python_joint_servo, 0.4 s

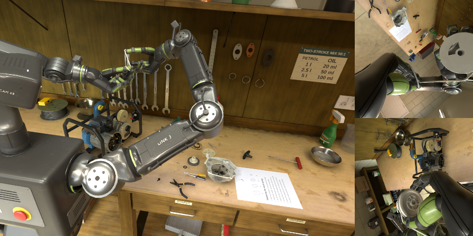R joints -41 124 76 80 158 -80 95, 418 -171 549, -25 97 -1, 55 13 -83, 61, tips 9 6 124, 24 81 125, 6 83 125, -10 43 56, -22 41 51. L joints 167 9 -120 115 -49 -16 23, 311 -211 539, 17 -87 47, -21 43 88, 0, tips 15 -42 126, 24 -50 126, 6 -48 125, -10 -42 57, -22 -41 52. Torso joints 470. Camera -355 -447 770, 86 9 -50, 14 -99 7
right.servo_j([-0.712, 2.164, 1.332, 1.403, 2.765, -1.397, 1.652])
right.gripper.move(0.061)
right.move_thumb(0.009, 0.006, 0.124)
right.move_index(0.024, 0.081, 0.125)
right.move_middle(0.006, 0.083, 0.125)
right.move_ring(-0.010, 0.043, 0.056)
right.move_little(-0.022, 0.041, 0.051)
left.servo_j([2.913, 0.163, -2.092, 2.005, -0.855, -0.276, 0.399])
left.gripper.move(0.000)
left.move_thumb(0.015, -0.042, 0.126)
left.move_index(0.024, -0.050, 0.126)
left.move_middle(0.006, -0.048, 0.125)
left.move_ring(-0.010, -0.042, 0.057)
left.move_little(-0.022, -0.041, 0.052)
torso.move(0.470)

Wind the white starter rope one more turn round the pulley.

right.servo_j([-0.712, 2.168, 1.331, 1.401, 2.764, -1.396, 1.657])
right.gripper.move(0.046)
right.move_thumb(0.016, 0.028, 0.122)
right.move_index(0.023, 0.073, 0.124)
right.move_middle(0.006, 0.072, 0.123)
left.servo_j([2.919, 0.080, -2.222, 2.055, -0.752, -0.444, -0.043])
left.move_thumb(0.016, -0.055, 0.122)
left.move_index(0.022, -0.043, 0.124)
left.move_middle(0.006, -0.045, 0.124)
left.move_little(-0.021, -0.041, 0.052)
